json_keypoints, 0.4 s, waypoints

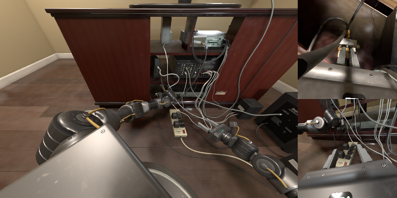R 614 73 97, 32 92 -24, 94 -33 0, 60. L 707 495 20, 36 70 -61, 91 -42 5, 13. Head 45 41. Camera 110 59 616, 53 53 -66, 70 -71 0
{"right": {"points": [575.2, -36.7, 125.6, 575.9, 86.3, 96.5, 651.1, 60.2, 96.7]}, "left": {"points": [663.2, 411.3, 94.2, 721.4, 488.6, 21.3, 692.0, 502.3, 19.6]}, "head": [0.780, 0.722]}

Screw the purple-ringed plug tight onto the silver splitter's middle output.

{"left": {"points": [662.9, 411.2, 93.5, 715.5, 491.2, 20.5, 697.4, 499.6, 19.5]}, "head": [0.782, 0.721]}
